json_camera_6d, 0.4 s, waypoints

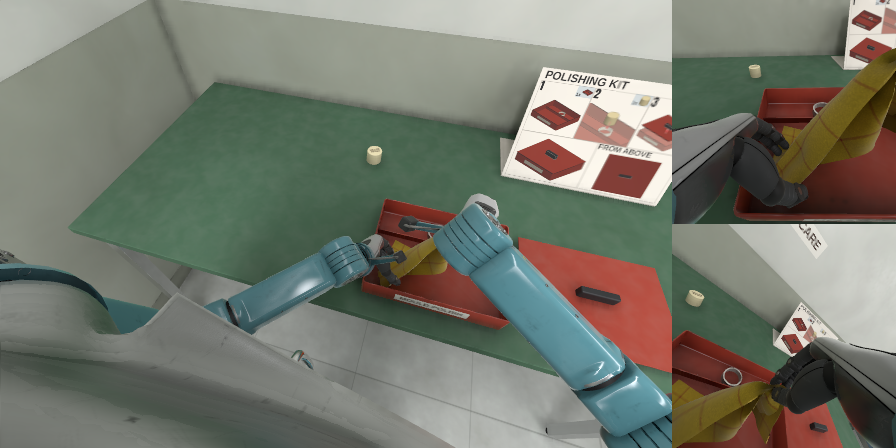R 244 17 580, 14 43 89, 60 -75 27, 0, tips 14 40 123, 24 52 126, 6 59 124. L 130 101 698, 58 58 57, 5 67 -74, 56, tips 15 -11 124, 21 -82 126, 4 -82 125. Base. Camera 676, 0 -59 -81
{"right": {"position": [0.244, 0.017, 0.580], "rotation": [-0.786, -0.499, 0.365, 0.602, -0.753, 0.267], "gripper": 0.000, "thumb": [0.014, 0.040, 0.123], "index": [0.024, 0.052, 0.126], "middle": [0.006, 0.059, 0.124]}, "left": {"position": [0.130, 0.101, 0.698], "rotation": [0.812, -0.462, -0.357, 0.054, 0.668, -0.742], "gripper": 0.056, "thumb": [0.015, -0.011, 0.124], "index": [0.021, -0.082, 0.126], "middle": [0.004, -0.082, 0.125]}, "base": [0.000, 0.000, 0.000]}

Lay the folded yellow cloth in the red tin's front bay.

{"right": {"position": [0.244, 0.017, 0.580], "rotation": [-0.786, -0.499, 0.365, 0.602, -0.753, 0.267], "gripper": 0.000, "thumb": [0.016, 0.046, 0.121], "index": [0.022, 0.045, 0.123], "middle": [0.006, 0.057, 0.123]}, "left": {"position": [0.140, 0.107, 0.705], "rotation": [0.811, -0.463, -0.357, 0.054, 0.667, -0.743], "gripper": 0.056, "thumb": [0.015, -0.012, 0.124], "index": [0.021, -0.082, 0.125], "middle": [0.004, -0.082, 0.125]}, "base": [0.000, 0.000, 0.000]}
